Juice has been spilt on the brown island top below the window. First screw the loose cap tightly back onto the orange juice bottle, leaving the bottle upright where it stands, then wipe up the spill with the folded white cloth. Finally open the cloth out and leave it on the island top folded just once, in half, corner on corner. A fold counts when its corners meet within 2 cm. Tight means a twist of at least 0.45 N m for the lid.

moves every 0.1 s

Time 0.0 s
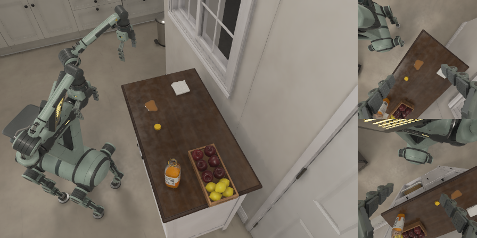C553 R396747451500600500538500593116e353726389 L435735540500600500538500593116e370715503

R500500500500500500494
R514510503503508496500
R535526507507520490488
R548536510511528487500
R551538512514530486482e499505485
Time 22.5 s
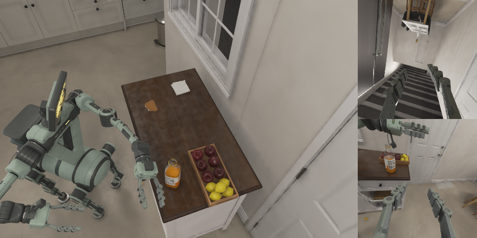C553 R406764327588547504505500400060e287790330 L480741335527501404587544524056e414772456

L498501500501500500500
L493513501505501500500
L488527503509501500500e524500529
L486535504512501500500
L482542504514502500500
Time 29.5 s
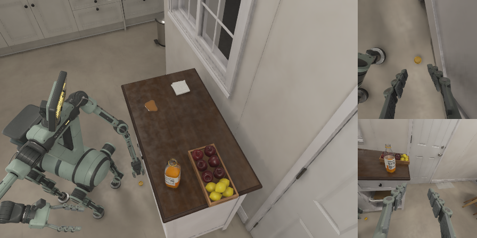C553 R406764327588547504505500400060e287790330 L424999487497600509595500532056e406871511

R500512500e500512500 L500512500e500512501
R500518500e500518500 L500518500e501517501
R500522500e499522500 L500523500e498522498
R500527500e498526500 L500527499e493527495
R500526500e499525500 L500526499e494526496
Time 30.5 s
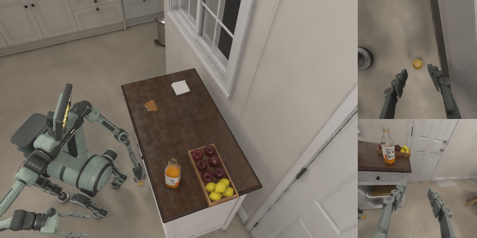C553 R406789327588547504505500400060e287813330 L424999487497600509595500532056e403894510

R500520500e500521500 L500521500e501520501
R500520500e500521500 L500521500e501521501
R500521500e500522500 L500521500e500521500
R500520500e500521500 L500520500e501519501
R500517500e501518500 L500516500e507516505
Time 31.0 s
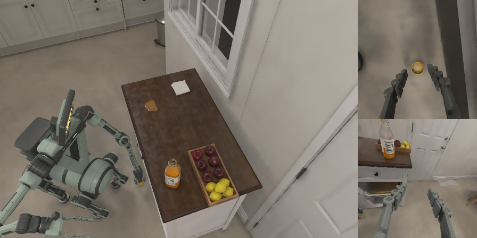C553 R406800326588547504505500400060e287825330 L424999487497600509595500532056e404906510

R500510500e502512500 L501510500e510510507
R500504500 L501504500e505504503
hold
hold
hold
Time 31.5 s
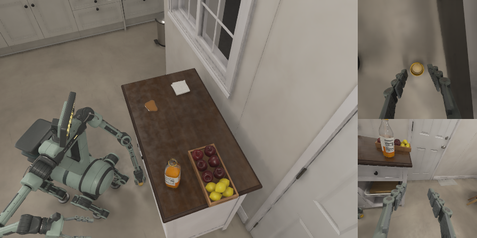C553 R406802326588547504505500400060e287828330 L424999487497600509595500532056e406908511

hold
L500505500499500500503
L500509499499500500495
L499510499
L500509500
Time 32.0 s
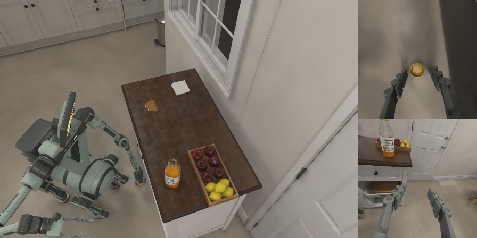C553 R406802326588547504505500400060e287828330 L424999487497600508595501532056e402912508

L499506500501500499505
hold
L500500500500500500500
L501500501500500500474
hold
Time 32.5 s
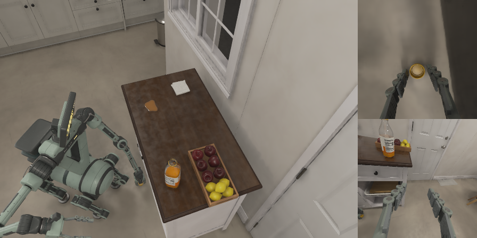C553 R406802326588547504505500400060e287828330 L424999487497600508595500532051e399913506

hold
hold
hold
hold
L500499500
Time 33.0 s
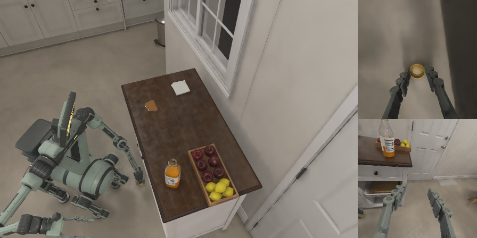C553 R406802326588547504505500400060e287828330 L424999487497600508595500532039e399913506

L499496499
L497493499
L495491499
L496491499
L497494499
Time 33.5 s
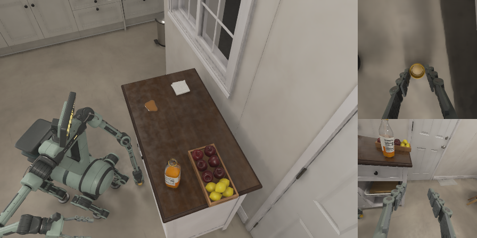C553 R406802326588547504505500400060e287828330 L422999487498600508595499532039e405909511

hold
hold
hold
L500500500
R500497500e500497500 L500497500e501495498
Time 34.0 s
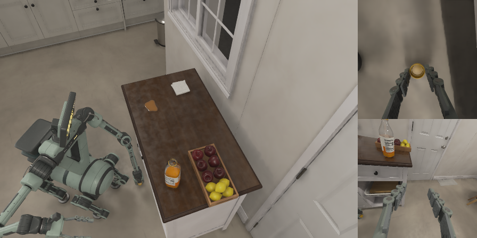C553 R406802326588547504505500400060e287828330 L422999487497600508595500532039e406909512

R500491500e500491500 L500491500e501490498
R500484500e500484500 L500484500e500484499
R500479501e500480500 L500479500e502479501
R500475500e502477500 L500474500e507475505
R500475500e502478500 L500475500e506475505
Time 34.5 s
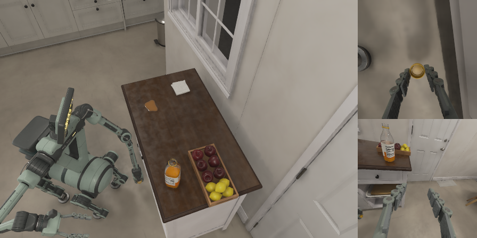C553 R406791327588547504505500400060e288819330 L422999487498600508595499532039e408899512

R500479500e500479500 L500479501e502479501
R500482500e499481500 L500482500e498482499
R500481500e499482500 L500481499e498482499
R500481500e500481500 L499480499e499480499
R500480500e499480500 L500480500e499480499
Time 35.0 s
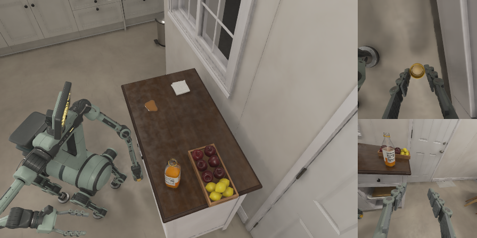C553 R406780327588547504505500400060e288808330 L422999486497600508595500532039e408887513

R500479500e500479500 L500480500e500479500
R500480500e500480500 L499480500e500480500
R500481500e500481500 L500480501e499480500
R500479500e500480500 L500479501e500479500
R500479500e500479500 L500479500e500479500
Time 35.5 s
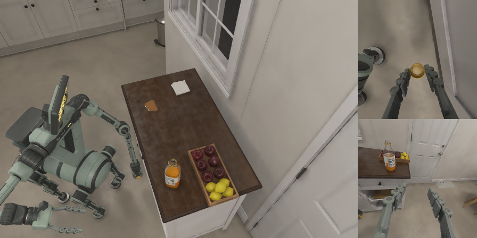C553 R406768327588547504505500400060e288797330 L422999487497600508595500532039e408876513

R500482500e498481500 L500482500e496482497
R500488500e497485500 L500488500e492488494
R500495500 Le494495496
hold
hold
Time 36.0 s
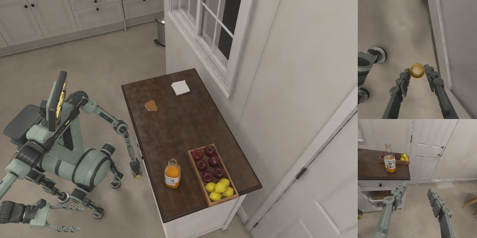C553 R406764327588547504505500400060e287790330 L422999487497600508595500532039e406871511

hold
hold
L499494480
L497489459
L496486451500499500500
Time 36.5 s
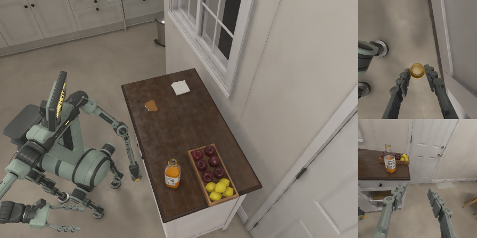C553 R406764327588547504505500400060e287790330 L421999475497600508595500532039e407870507

L495487453
L496487452e499496470
L496486450e497495467
L495482450500499500500e498493470
L495478451499499500500
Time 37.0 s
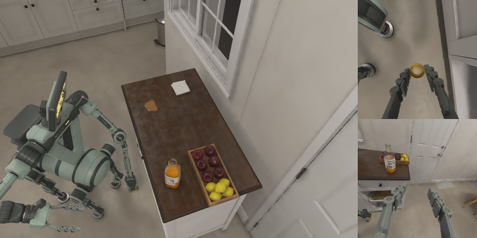C553 R406764327588547504505500400060e287790330 L418997448497600508594500534039e406867491

L495473450
L495470450498500499500
L494467449
L495464448498500500500e505482474
L496461448498500500500e505480473
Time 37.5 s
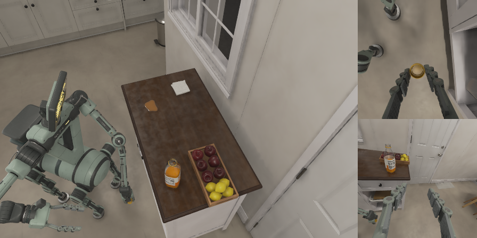C553 R406764327588547504505500400060e287790330 L416979420498600504594500534039e409859478

L498460451497500499500e505480476
L501457453497500499500e506478480
L504453456496500499500e510476483
L506451459496500499500e511474486
L507449460496500499500e510472487
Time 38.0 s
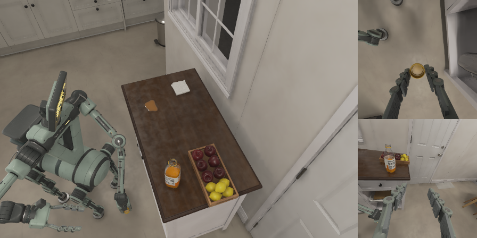C553 R406764327588547504505500400060e287790330 L417954395501600498594500534039e413846468

L509448461496500498500
L509447461495500498500
L509447462495500498500
L509446464495500498500e504472486
L509445466494500498500e505470488
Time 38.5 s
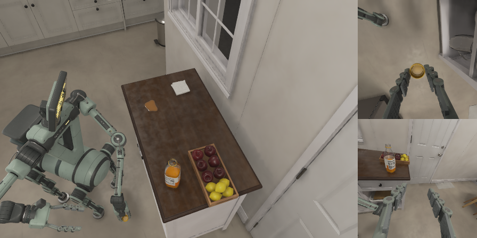C553 R406764327588547504505500400060e287790330 L422924374505599489594500534039e416831460

L510443469494500498500e506470492
L510442473493499498500e508470495
L510440476493499497500
L511439479492499497500
R500500500 L511438480492499497500
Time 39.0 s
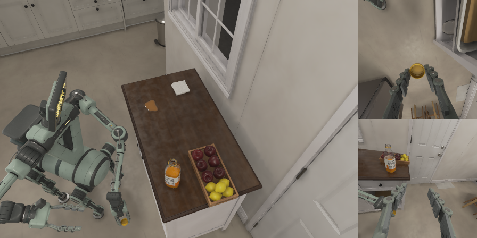C553 R406764327588547504505500400060e287790330 L427890360510596475593500536039e421814458

L512437481492499497500e507469504
L512437482492499497500e505468503
L511436482492499497500e502468502
L511435482491499497500e501469501
L512434485491498497500e501471504
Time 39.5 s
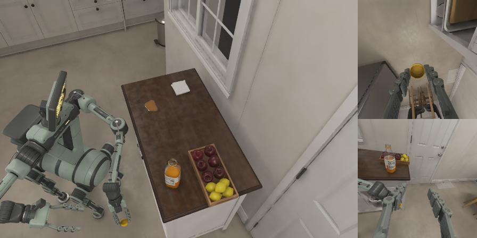C553 R406764327588547504505500400060e287790330 L433854350516591461593500538039e423797459

L514435491490498497500e504471508
L514442502490499498500
L513450513490499499500
L515456527490499500500
R502501504502501501500 L516459539490499501500
